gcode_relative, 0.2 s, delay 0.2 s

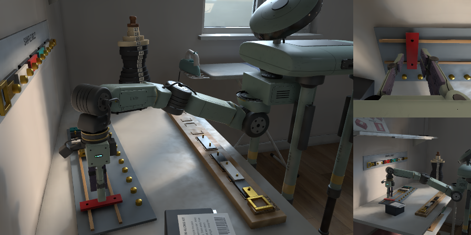R 821 286 61, 0 0 -100, 11 -99 0, 40. Base. Camera 809 947 514, -26 -89 -37, -96 27 2

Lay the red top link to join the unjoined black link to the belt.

G91 G1 X-0.1 Y0.0 Z-6.8
